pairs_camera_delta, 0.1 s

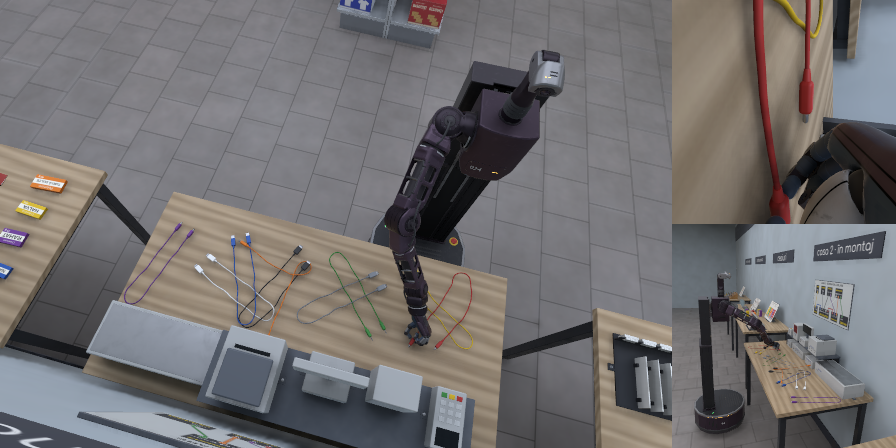R 265 408 1383, -48 80 36, 79 57 -22, 8, tips 14 23 90, 15 50 91, 5 37 62, -8 34 55, -18 33 50. Base. Camera 2210, 6 -43 -90

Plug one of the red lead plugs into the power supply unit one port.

grip=-1 thumb thumb_x=+0 thumb_y=-1 thumb_z=+0 index index_x=+1 index_y=-5 index_z=+0 middle middle_x=+0 middle_y=+0 middle_z=+0 ring ring_x=+0 ring_y=+0 ring_z=+0 little little_x=+0 little_y=+0 little_z=-1 | base forward=+0 left=+0 turn_left=+0.0
